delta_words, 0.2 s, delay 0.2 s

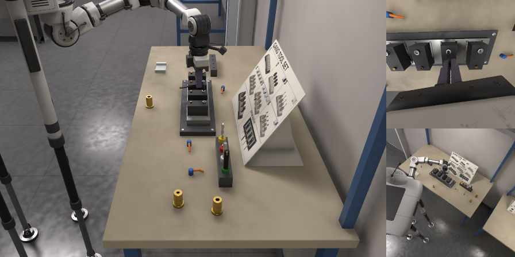R 18 619 1175, -1 100 0, 20 0 -98, 5. Base. Camera 1610, 0 57 82, 100 0 0

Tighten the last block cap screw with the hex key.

R left 1 near 1 ccw 2 open 19 B500500500
